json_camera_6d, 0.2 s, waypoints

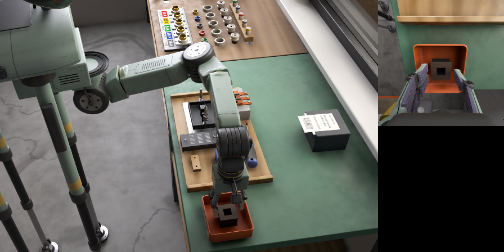R 104 215 1144, 2 72 69, 99 -11 9, 58. Base. Camera 1012, -1 -72 -69
{"arm": {"position": [0.104, 0.215, 1.144], "rotation": [-0.143, -0.683, 0.716, 0.990, -0.112, 0.090], "gripper": 0.058}, "base": [0.000, 0.000, 0.000]}

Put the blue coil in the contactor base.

{"arm": {"position": [0.104, 0.187, 1.159], "rotation": [-0.144, -0.685, 0.714, 0.989, -0.112, 0.092], "gripper": 0.066}, "base": [0.000, 0.000, 0.000]}
